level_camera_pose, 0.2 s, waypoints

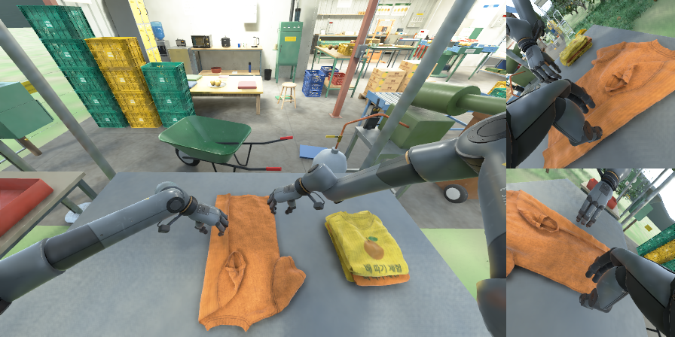R 112 578 390, 0 100 0, -99 0 17, 33, tips 17 22 124, 26 72 125, 6 72 125, -15 72 121. L -149 592 310, 0 100 1, -100 0 -1, 38, tips 17 -19 123, 26 -74 124, 6 -74 124, -15 -74 121. Base. Head 0 42. Camera 671, 0 67 74, 100 0 0
R528645348500600500401500517033t500500500i500500500m500500500r500500500 L463648327500600501400500499038t500500500i500500500m500500500r500500500 B500500500 E500500

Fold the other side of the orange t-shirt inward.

R527647358500600501401500514034i500501500 L460649318500600500400500505038 B499500500
